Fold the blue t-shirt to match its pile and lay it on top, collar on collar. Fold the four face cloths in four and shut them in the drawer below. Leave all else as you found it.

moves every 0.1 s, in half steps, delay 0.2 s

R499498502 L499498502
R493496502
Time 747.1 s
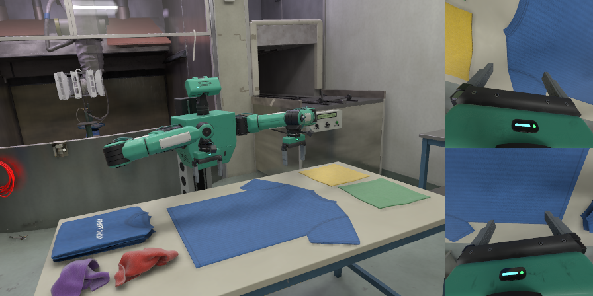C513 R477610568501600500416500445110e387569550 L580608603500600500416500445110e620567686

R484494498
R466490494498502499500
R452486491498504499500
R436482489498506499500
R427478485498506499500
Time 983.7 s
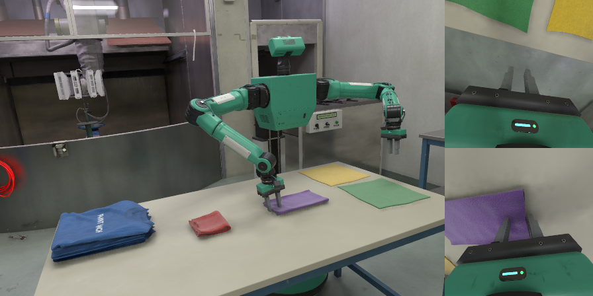C513 R546644551514599505409515461037e470537584 L716614627504600492460508591024e745542716

hold
R499504504501500498497
hold
R500504504500500500497
hold
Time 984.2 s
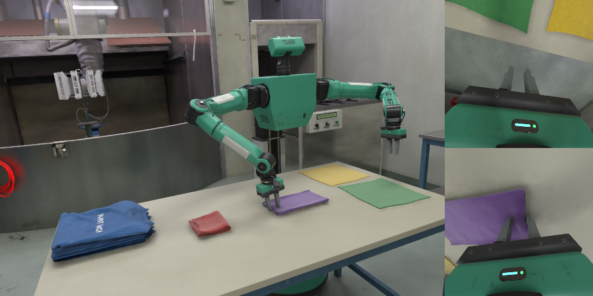C513 R546644551515599505409516462031e469537584 L715614627504600492460508591024e745542716

R501502503500500500497
hold
R499502504500500500497
hold
R497504503502500501497
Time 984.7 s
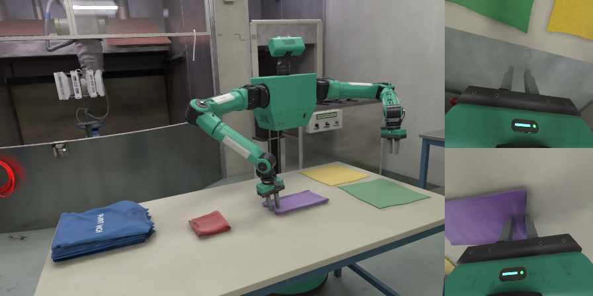C513 R546644551515599505409516462023e469537584 L715614627504600492460508591024e745542716

R497504501502500501494
R497502501500500500494
R497504501500500500494
R497504501499500502500
R495504502499500502495
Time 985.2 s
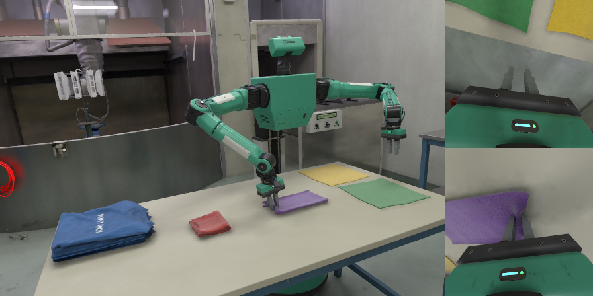C513 R546644551515599506409517462014e469538584 L715614627504600492460508591024e745542716

hold
hold
R499498504499500504500
R500490504498500506496
R506480507496500509500
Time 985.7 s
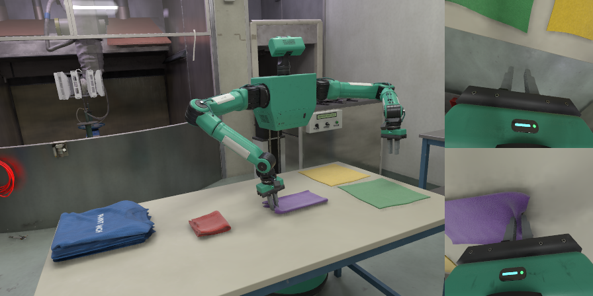C513 R546644551515599505409515461011e469537584 L715614627504600492460508591024e745542716

R512472509495500513500
R517462511494500515500
R521456512494500517497
R527456514492500521500e537478471
R531462514492500521497
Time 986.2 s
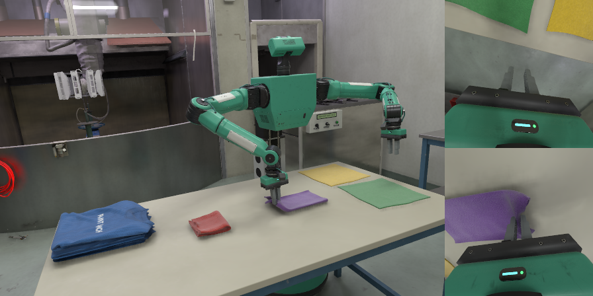C513 R550636553503600501408503461009e472535582 L715614626504600492460508591024e745542716

R533466515492500521500
R533470515492500521500
R535470515492500521500
R536474518492500521500
R538480519492500521500
